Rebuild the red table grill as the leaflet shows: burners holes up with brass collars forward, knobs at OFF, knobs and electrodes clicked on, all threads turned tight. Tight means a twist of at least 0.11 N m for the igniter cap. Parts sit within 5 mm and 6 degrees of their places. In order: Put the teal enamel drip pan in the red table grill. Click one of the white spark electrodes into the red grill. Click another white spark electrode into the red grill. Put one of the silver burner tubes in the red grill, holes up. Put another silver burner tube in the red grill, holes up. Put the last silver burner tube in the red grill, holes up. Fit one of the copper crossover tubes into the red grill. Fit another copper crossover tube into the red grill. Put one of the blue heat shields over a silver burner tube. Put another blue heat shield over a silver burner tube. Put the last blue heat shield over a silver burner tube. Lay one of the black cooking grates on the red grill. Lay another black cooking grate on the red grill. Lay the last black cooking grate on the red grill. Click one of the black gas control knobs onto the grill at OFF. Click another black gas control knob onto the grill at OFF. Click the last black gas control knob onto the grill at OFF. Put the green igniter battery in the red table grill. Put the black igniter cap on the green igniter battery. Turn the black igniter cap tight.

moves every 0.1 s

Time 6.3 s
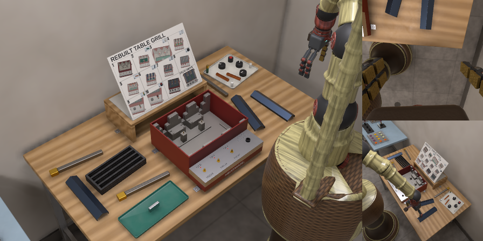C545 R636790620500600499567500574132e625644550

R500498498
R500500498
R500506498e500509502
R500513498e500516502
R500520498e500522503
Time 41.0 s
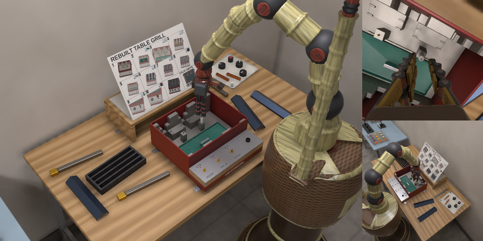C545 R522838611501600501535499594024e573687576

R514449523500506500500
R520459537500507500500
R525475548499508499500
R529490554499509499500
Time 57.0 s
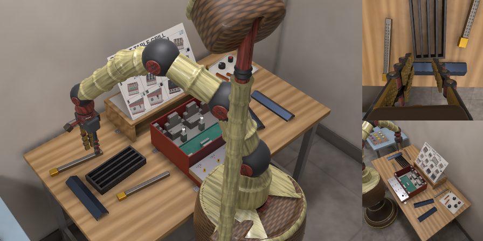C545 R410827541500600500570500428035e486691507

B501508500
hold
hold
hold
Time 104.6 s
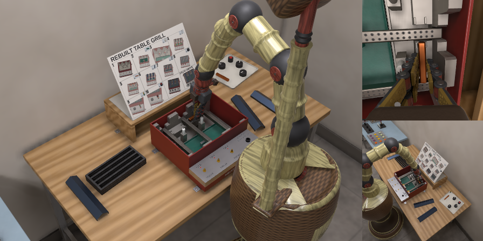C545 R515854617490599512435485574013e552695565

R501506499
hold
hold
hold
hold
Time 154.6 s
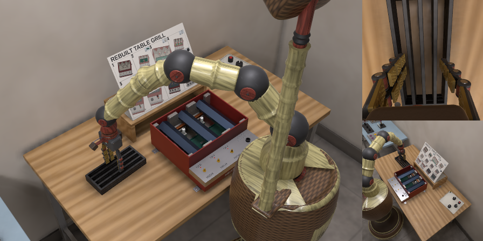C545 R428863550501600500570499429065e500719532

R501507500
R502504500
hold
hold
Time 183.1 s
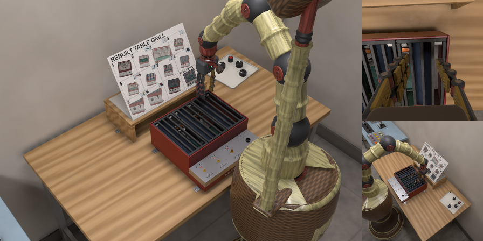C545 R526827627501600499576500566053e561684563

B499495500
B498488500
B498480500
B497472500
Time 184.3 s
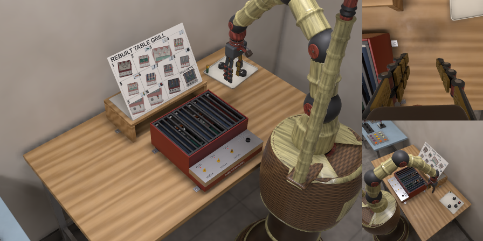C545 R561827658501600499575500566053e597683593

B492437500
B492439499
B493442499
B493447500
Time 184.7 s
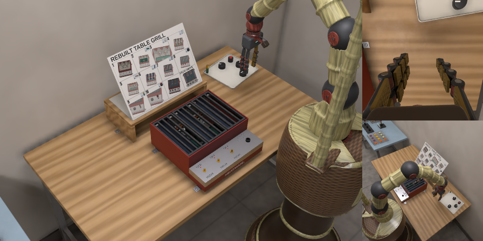C545 R581827675500600499576500565053e616684611

B493451500
B494457500
B496463500
B496471500
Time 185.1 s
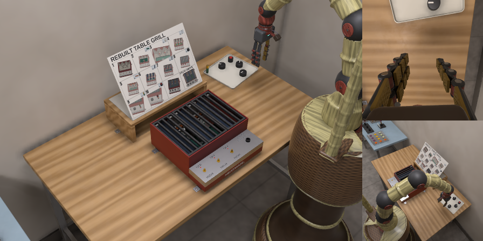C545 R596827688500600499576500565053e630683623

B497479500
B498487500
hold
R500498498
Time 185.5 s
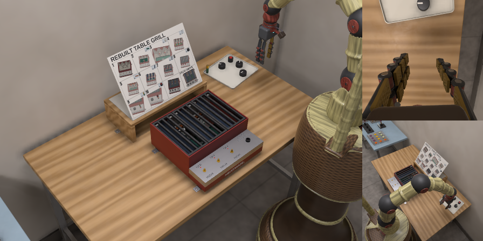C545 R600827692500600499576500565053e635683627

hold
hold
hold
R497504505
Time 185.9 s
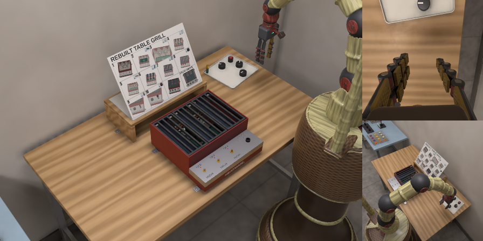C545 R600827691501600499576500565053e635683627

R491511512
R482522523
R475531533
R472538538
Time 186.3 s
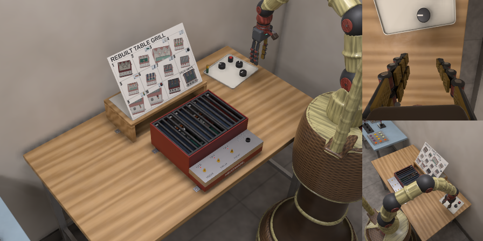C545 R593836700501600498576500565053e629693636

R472539539
R477536533
R482530525
R488521516
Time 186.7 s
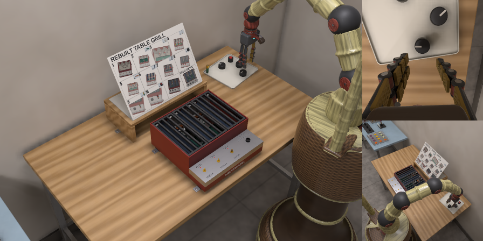C545 R583852715501600498576501565053e620711649

R493513508
R497505502
hold
hold
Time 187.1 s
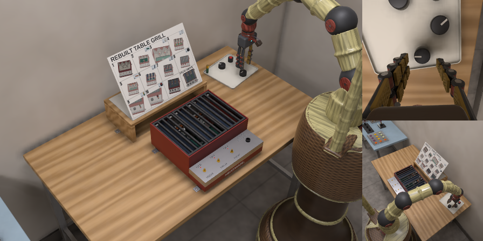C545 R581857717501600499576500565053e619715651

hold
R500503499
R500509500
R500517499
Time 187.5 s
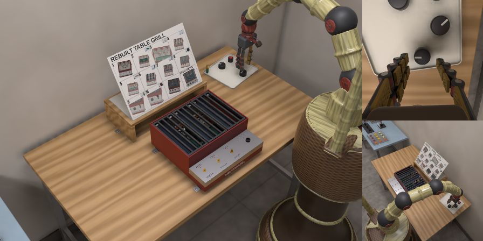C545 R581859717501600499576500565053e619716652

R500521499
R500521498
R500516499
R500511498
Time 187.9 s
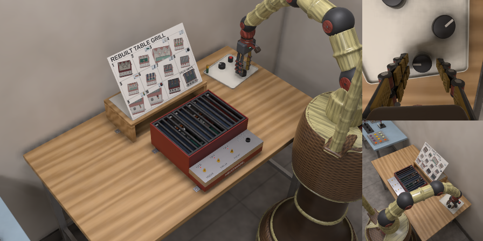C545 R581868717501600499576500565053e617722654

R500506499
hold
R501499499
R501498499501500500475
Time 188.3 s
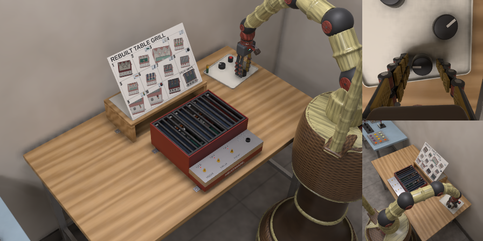C545 R581870718501600499576500565053e617724655

hold
hold
hold
hold
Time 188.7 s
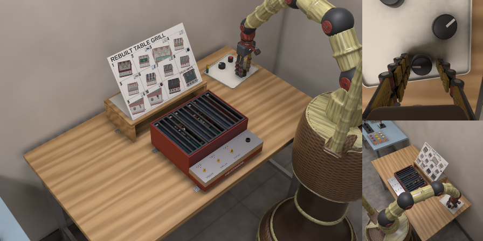C545 R581870718501600499576500565049e617724655

hold
hold
hold
hold
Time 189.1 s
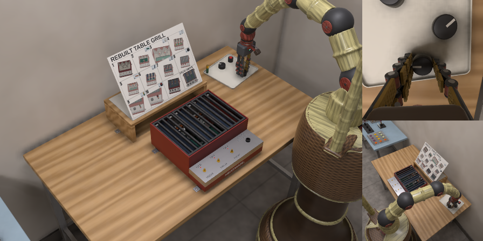C545 R581870718501600499576500565038e617724655

hold
hold
hold
R500491498
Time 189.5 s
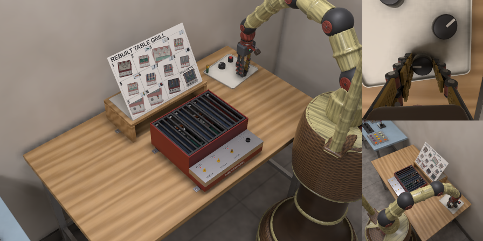C545 R581870718501600499576500565038e617724655

R500483495500501500500
R499476482500504500500
R499474466500507500500
R499472452500510500500
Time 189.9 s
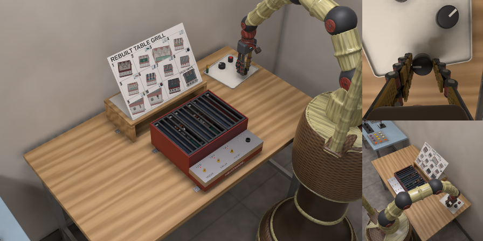C545 R580862711500600500579500561038e618715649

R500472443499512500500
R502473438499514499500
R502474438499515499500
R502475438499516500500
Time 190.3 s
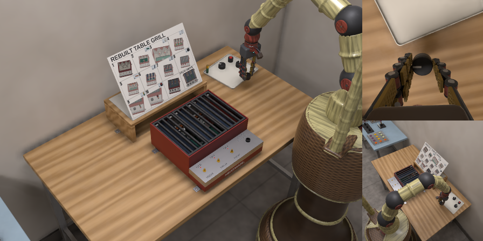C545 R581851686501600501589499545038e619698633

R501477438498517500500
R500478437498518500500
R498478438499519499500
R496479437499520499500
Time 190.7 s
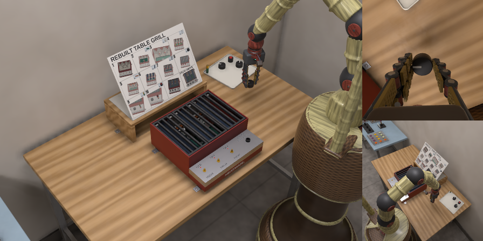C545 R581842660501600501598499520038e622686616

R494480437499520500500
R491481437498520500500
R489482438498520500500
R486483438498520500500
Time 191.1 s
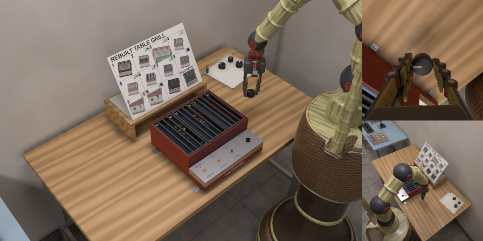C545 R578834633502600501600499491038e625678599

R484484438499519501500
R481486438499519501500
R479487439498519501500
R476490439498519500500
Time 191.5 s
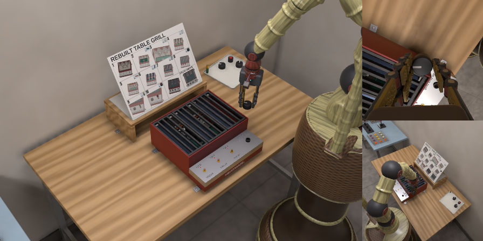C545 R570829607501600502593499464038e626674586

R475493439498518500500
R474497439498517501500
R474502440498517501500
R475511442499516501500
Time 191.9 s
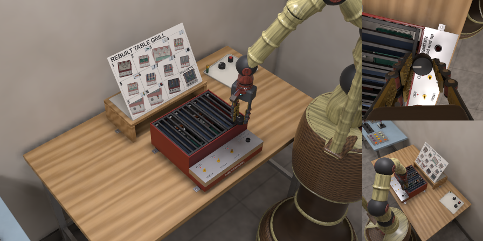C545 R559828582501600501581500441038e621674576

R478521446499514501500
R484530458498511501500
R491533473498509501500
R496527488499506501500
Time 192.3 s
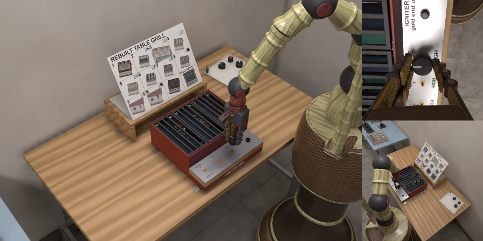C545 R552840564502600501570499428038e609682568

R499517496499504501500
R501507499
hold
hold
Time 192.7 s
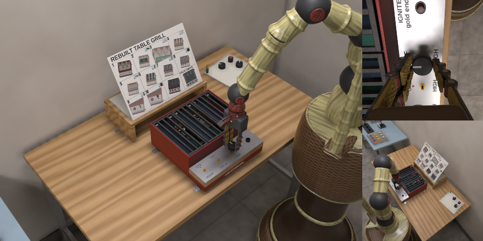C545 R552845563501600500567499426038e606685567

hold
R500499500
hold
R501499501
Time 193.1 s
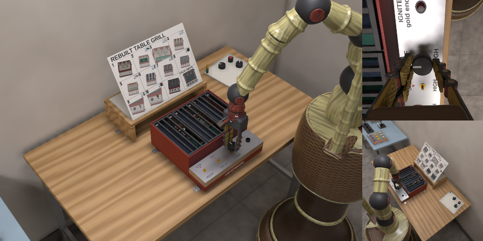C545 R552845563501600500567499426038e605685567

hold
hold
hold
R502499501
R502501501
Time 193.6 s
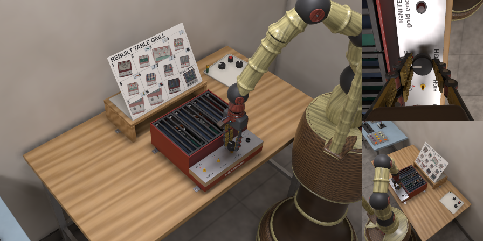C545 R552845563501600500567499426038e605685567

R502504501
R502505501
R502505500
R502504500
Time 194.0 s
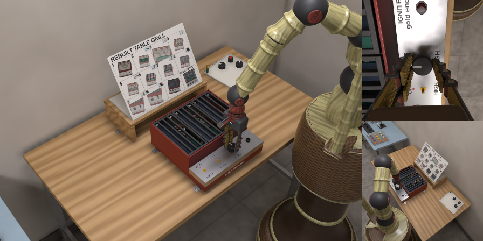C545 R552847563501600500567499426038e604687567

R502503500
hold
hold
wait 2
R501499500
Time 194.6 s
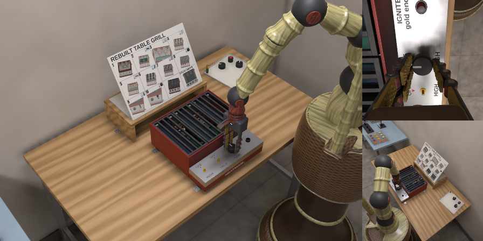C545 R552849563501600500567499426038e603688567

R501501500
R501504500
R501505500
R501505500500500501500
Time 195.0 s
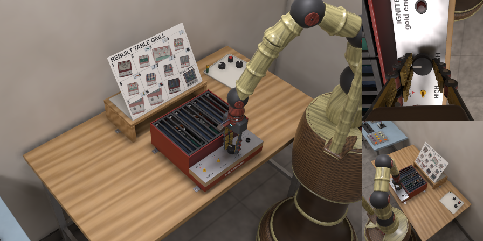C545 R552851563501600500567499426038e602689567

R501503500
R501504500
R501505500
R501507500
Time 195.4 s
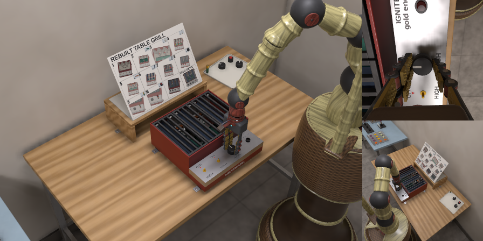C545 R552851563501600500567500426038e601689567

R501508500
R501508500
hold
R501509500
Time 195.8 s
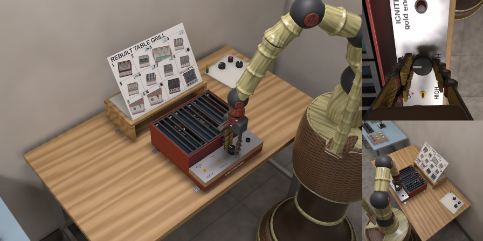C545 R552851563501600500567499426038e601690567

hold
hold
R501504500
R501501500
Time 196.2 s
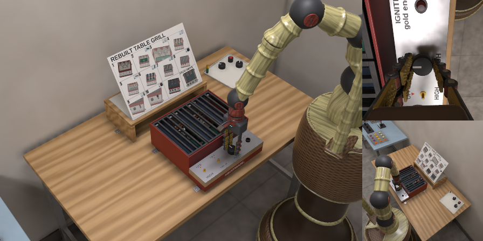C545 R552852563501600500567499426037e601690567

R501498500
R501497500
hold
hold
